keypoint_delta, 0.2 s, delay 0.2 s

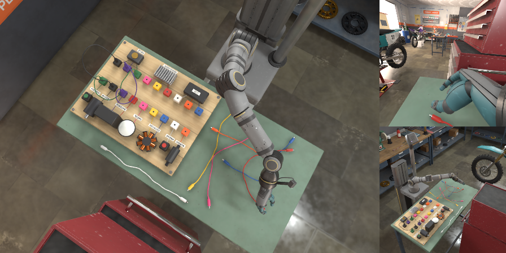R 311 1056 -68, 43 76 -48, -74 -1 -68, 17, tips 12 19 105, 13 60 106, 6 36 62. Base. Camera 1159, 0 97 24, 100 0 0

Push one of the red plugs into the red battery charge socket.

R500507501496500497503500503t500500500i500499500m500500499 B500500500
